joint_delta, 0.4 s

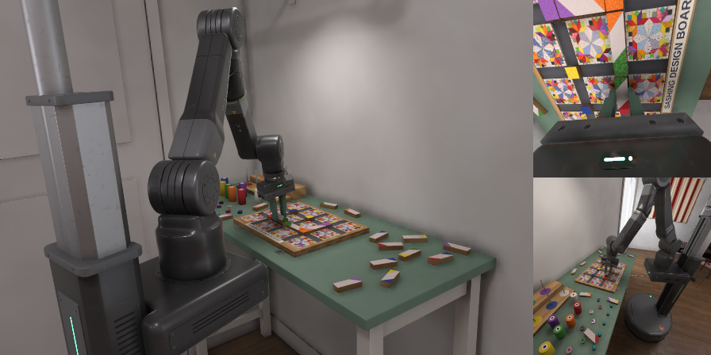R joints -25 45 103 -4 26 135, 499 121 41, 11 2 -99, -95 28 -10, 21. Torso joints 475. Base. Camera -456 -707 478, 72 66 -24, 66 -75 -6

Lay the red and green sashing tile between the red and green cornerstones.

R497520476498542502479 B500500500
